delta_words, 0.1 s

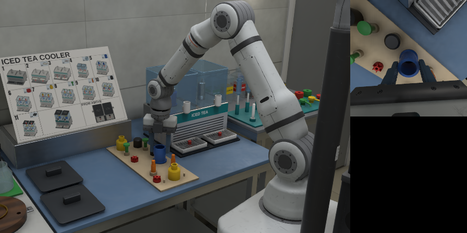R -40 635 1357, 0 100 0, 99 0 -17, 45. Camera 691, 1 35 94, 100 -2 0

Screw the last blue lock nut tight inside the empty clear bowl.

R right 1 up 11 close 10
